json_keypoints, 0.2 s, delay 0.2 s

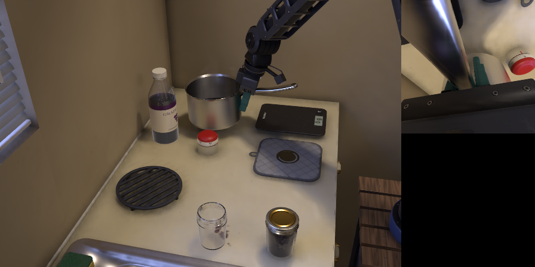R 675 -352 95, 24 0 -97, 1 100 0, 21. Camera 454 865 789, 24 -80 -54, -96 -26 -4
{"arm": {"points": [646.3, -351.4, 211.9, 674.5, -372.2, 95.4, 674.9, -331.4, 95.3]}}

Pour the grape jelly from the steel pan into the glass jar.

{"arm": {"points": [641.6, -352.1, 216.5, 674.9, -362.5, 101.2, 675.1, -342.4, 101.2]}}
